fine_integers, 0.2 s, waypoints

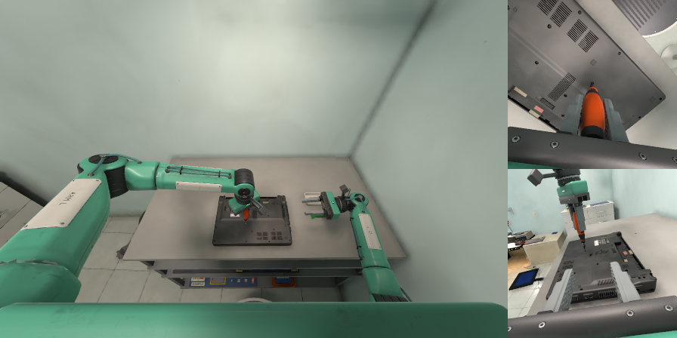R 525 -229 119, 0 99 -12, 100 1 0, 50. L 488 33 122, 0 0 -100, -54 84 0, 26. Base. Head 0 46. Camera 135 -1 760, 69 0 -72, 0 -100 0
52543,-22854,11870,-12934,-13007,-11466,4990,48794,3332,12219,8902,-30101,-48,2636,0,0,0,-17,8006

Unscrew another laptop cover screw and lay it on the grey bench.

52562,-22839,11839,-12936,-13001,-11461,4990,48794,3374,11740,16619,-26620,-53,0,-12,-13,1,-11,8006
